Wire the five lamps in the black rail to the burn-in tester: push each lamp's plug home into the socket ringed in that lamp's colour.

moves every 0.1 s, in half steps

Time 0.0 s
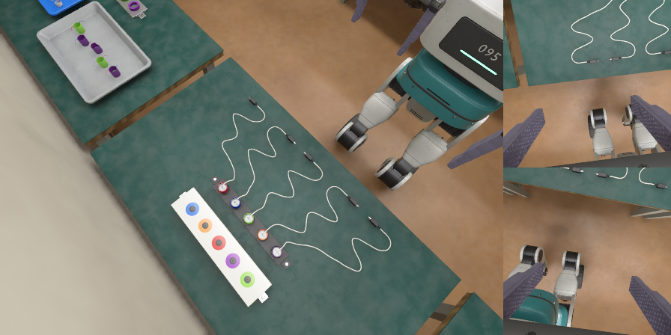C571 R575623377500600500433500574128e564577448 L602612277500600500433500574128e671568297

hold
B504500499
B514500495
B527500490
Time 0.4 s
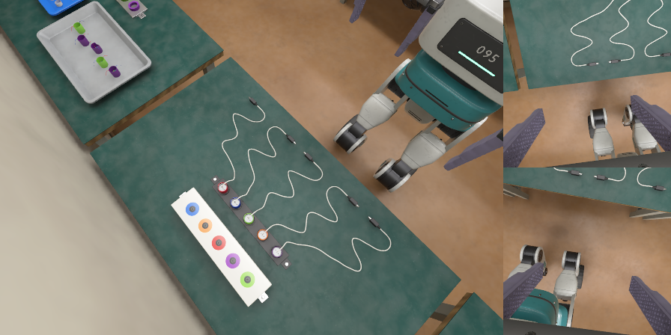C571 R572623375500600500434500575128e562577447 L599612276500600500434500575128e669568296

B540499485
B550499482
B556499480
B559499478
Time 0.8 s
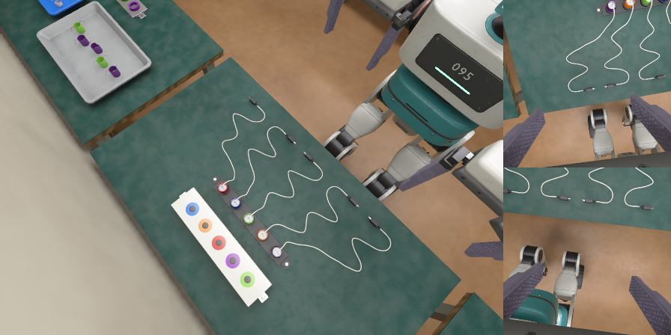C571 R554623366500600500438500579128e549577439 L574612265500600500438500579128e648568282

B559499478
L498500502 B556499480
B549499482
L502498500 B540499485
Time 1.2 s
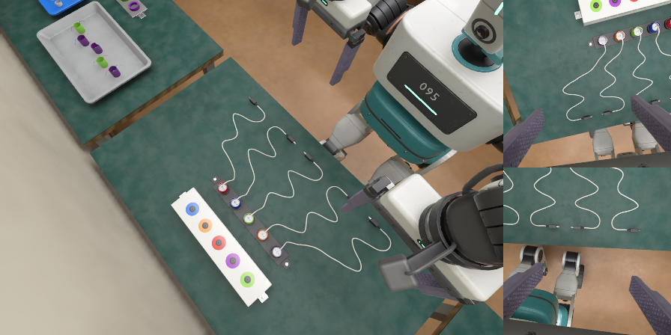C571 R534623357500600500443500582128e533577430 L548612255500600500443500582128e621568268

B529500489
B516500494
hold
L504498502
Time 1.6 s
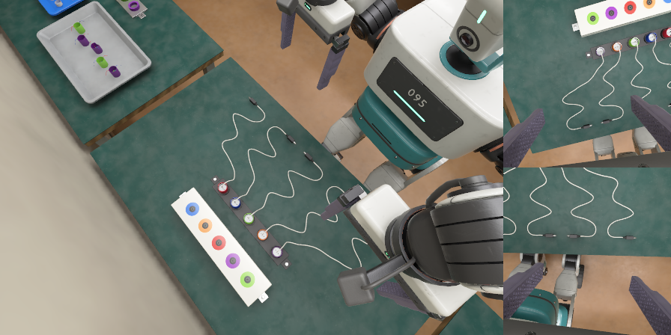C571 R529623355500600500445500583128e528577427 L542612253500600500444500583128e612568263

hold
hold
hold
hold
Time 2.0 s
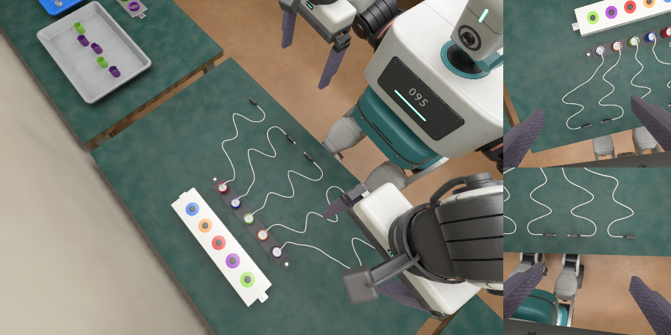C571 R529623355500600500445500583128e528577427 L542612253500600500444500583128e613568263

R507508491500506496497 L506506501504494500497
R514520481499512492490 L514514501508486499490e516506479
R523530470499520488500 L520522500512478497500e521510466
R530536463497526486481 L524528502514474497483e528514457
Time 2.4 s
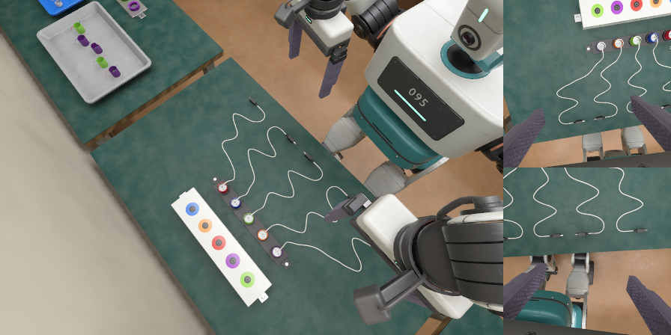C571 R533628350507600499455504589110e527577425 L545615253501600507434495575122e616569259

R532542457498528484500 L528532503516470498500e535522449
R535546453498530482492 L530532501518468498492e539522452
R535546451496530480500 L530532501518468498500e542516460
R535544453496530480492 L530532503518468498492e544518462
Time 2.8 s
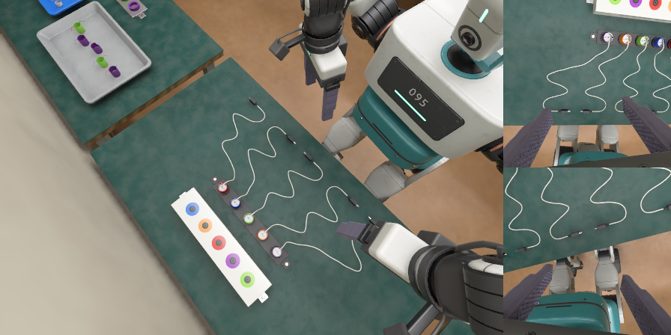C571 R541638340521598494478511597093e525577420 L552623254499598520418488556096e624573248

R535544453496530482500 L530532503518468498500e544526458
R535544451496530482492 L528532501518468498493e544534456
R535544451498530480500 L528532501518468498500e546532460
R533544451498530482492 L528532503518468498493e548532464
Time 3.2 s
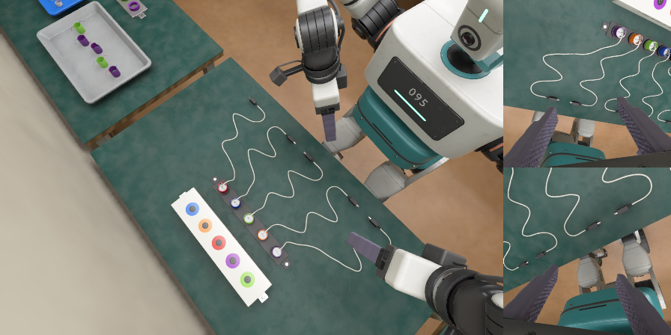C571 R547647330531594487500514599085e522578414 L558629254495595532408483534089e635579239

R533542451496532482500 L528532503518468498500e550538465
R535542451496532482492 L528530501518468498492e550546465
R533542451496530482500 L526530501518468498500e551544471
R533544451496530482492 L526532501518468498493e553544475
